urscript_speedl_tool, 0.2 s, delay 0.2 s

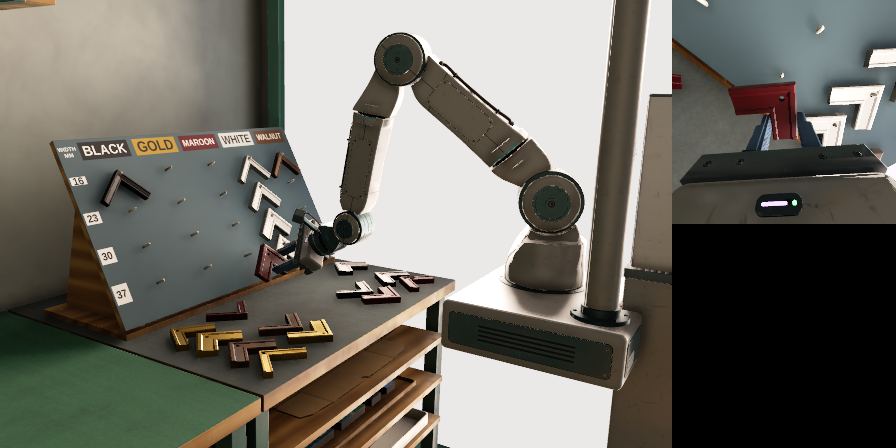R -123 379 1418, -74 48 48, 8 -64 76, 36. Camera 449, 0 20 98, 100 -1 0

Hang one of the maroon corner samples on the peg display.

speedl(in_tool([-0.002, -0.001, 0.015, -0.01, 0.00, 0.02]), a=5)
rq_move(255)
